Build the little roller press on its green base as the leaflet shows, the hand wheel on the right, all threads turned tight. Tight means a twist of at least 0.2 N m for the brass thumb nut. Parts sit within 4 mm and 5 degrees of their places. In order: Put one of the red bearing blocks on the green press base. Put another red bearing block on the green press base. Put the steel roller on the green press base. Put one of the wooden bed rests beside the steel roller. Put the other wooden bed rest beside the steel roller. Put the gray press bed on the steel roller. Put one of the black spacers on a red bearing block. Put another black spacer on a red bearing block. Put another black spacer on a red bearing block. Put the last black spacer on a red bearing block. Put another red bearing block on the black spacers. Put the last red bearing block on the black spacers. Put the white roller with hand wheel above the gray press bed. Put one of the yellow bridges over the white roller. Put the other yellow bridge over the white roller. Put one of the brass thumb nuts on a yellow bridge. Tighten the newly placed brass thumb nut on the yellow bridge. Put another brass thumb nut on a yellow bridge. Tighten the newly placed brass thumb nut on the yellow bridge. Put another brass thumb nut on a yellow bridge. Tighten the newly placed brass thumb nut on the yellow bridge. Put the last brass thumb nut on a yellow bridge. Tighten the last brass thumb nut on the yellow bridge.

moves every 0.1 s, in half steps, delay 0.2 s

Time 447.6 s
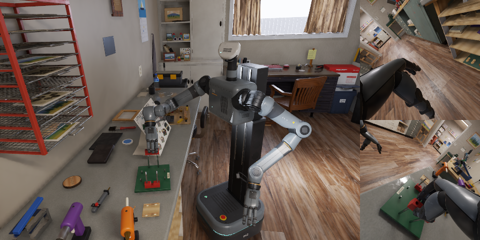C523 R460670533498600499514499401014t517530624i525561625m506560624r486559621e484641639 L583733469500600500533500594096t517513622i529394623m506393625r482393621e662642528

R500510500
R500510500
R500510500
R500510500
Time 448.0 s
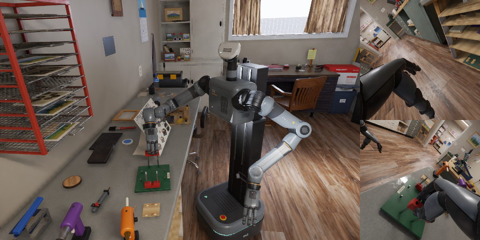C523 R460673533498600499514499401014t517530624i525561625m506560624r486559621e485641640 L583733469500600500533500594096t517513622i529394623m506393625r482393621e662642528

hold
R500500500
hold
R500500500
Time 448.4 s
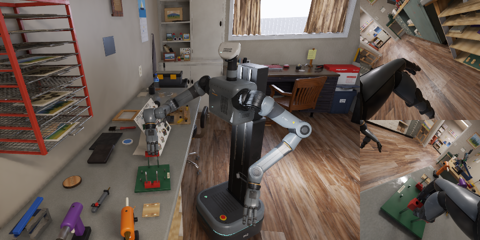C523 R460673533497600499514499401014t517530624i525561625m506560624r486559621e485642640 L583733469500600500533500594096t517513622i529394623m506393625r482393621e662642528

hold
hold
hold
hold
